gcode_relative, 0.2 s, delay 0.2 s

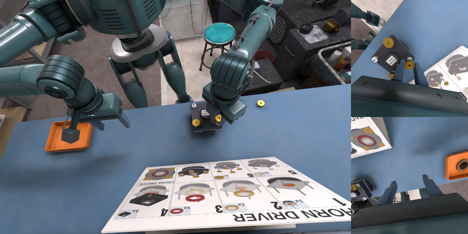R 426 -189 163, 0 -1 -100, -36 -93 1, 68. L 523 106 105, 0 0 -100, 98 22 0, 24. Base. Camera 705 -56 587, -45 8 -89, 41 90 -13

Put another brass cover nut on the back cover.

T2 G91 G1 X0.0 Y-0.2 Z-5.2 A0.0 B0.0 C0.0 S15.4
